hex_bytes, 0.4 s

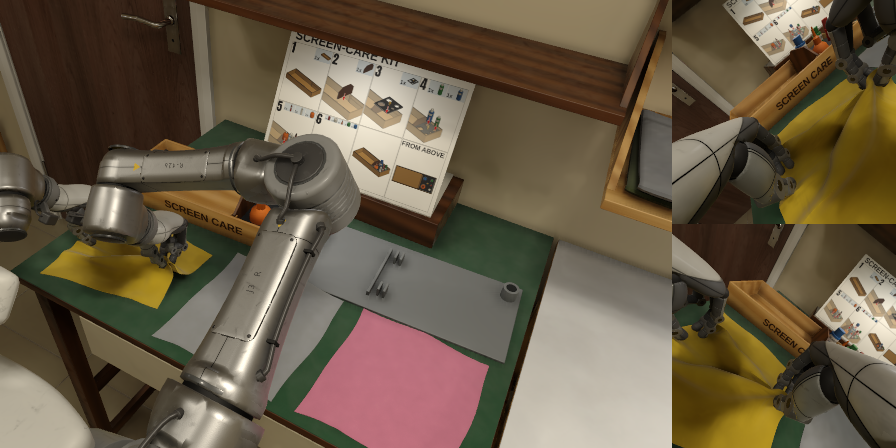R -262 752 735, 1 100 2, 36 -2 93, 0, tips 18 46 133, 26 62 135, 7 62 135, -11 47 60. L -422 784 823, 2 100 3, -57 4 -82, 11, tips 17 -38 134, 25 -65 136, 7 -65 135, -11 -43 72. Base. Camera 800, 6 65 76, 100 -9 0

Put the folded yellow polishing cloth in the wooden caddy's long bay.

800800800800800800FFF8008008008008008008008008008008008008007FF77F800800800C677FF80D802800800800800800800800800800800800800
